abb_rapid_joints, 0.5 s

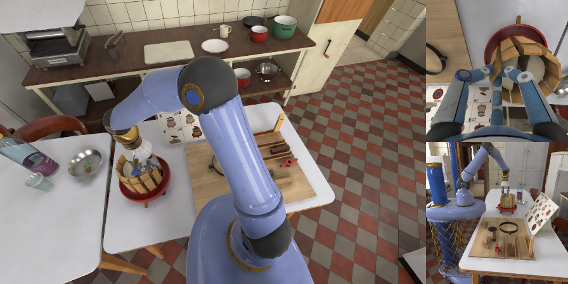R joints -20 33 30 103 -21 53 1, 391 303 212, -3 -5 -100, 53 85 -5, 4, tips 0 -14 147, 5 5 145, -7 5 145. Torso joints 579. Base. Head -13 54. Camera 11 135 833, 57 -13 -81, -22 -97 0
MoveAbsJ [-19.8,32.7,30.1,102.9,-20.5,53.1,1.3], vmax, fine, tool0;
g_MoveTo 4.3;
Set_thumb [0.0,-14.4,147.0];
Set_index [5.4,5.0,145.3];
Set_middle [-7.1,4.8,144.6];
Set_torso [578.6];
Set_base [0.0,0.0,0.0];
Set_head [-12.9,54.3];

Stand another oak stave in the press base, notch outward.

MoveAbsJ [-20.3,33.8,29.5,103.3,-21.3,51.5,1.9], vmax, fine, tool0;
g_MoveTo 0.0;
Set_thumb [0.0,3.7,137.0];
Set_index [-0.5,-8.0,138.3];
Set_middle [-2.1,-7.1,138.6];
Set_base [0.1,-0.1,0.0];
